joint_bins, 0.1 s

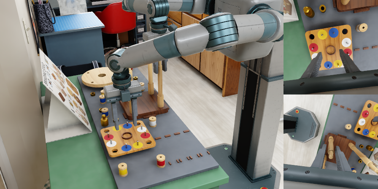R joints 97 5 -84 101 -82 95 -3, 496 94 222, 0 0 -100, 99 17 0, 31. L joints 106 32 -123 80 -72 69 -49, 704 261 99, 0 0 -100, -100 0 0, 60. Torso joints 735. Base. Camera 917 1204 749, -25 -84 -48, -95 31 -5

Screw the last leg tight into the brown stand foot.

127 128 130 128 127 130 88 61 128 128 128 128 128 128 128 119 128 128 128 128
